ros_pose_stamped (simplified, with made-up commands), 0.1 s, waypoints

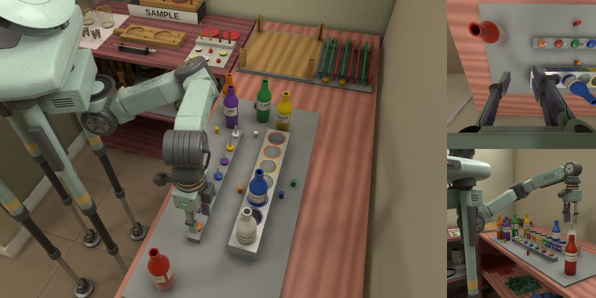R 509 -433 248, 1 0 -100, 40 92 0, 42. Base. Camera 554 -883 981, 4 67 -74, 99 -10 -4
pose: {position: {x: 0.5091, y: -0.4329, z: 0.2482}, orientation: {x: 0.205, y: 0.979, z: 0.000, w: 0.004}}
gripper: {position: 0.0421}
base: {forward: 0.0000, left: 0.0000, turn_left: 0.000}

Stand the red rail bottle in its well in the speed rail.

pose: {position: {x: 0.4784, y: -0.4490, z: 0.2488}, orientation: {x: 0.205, y: 0.979, z: 0.001, w: -0.001}}
base: {forward: 0.0008, left: -0.0003, turn_left: 0.000}
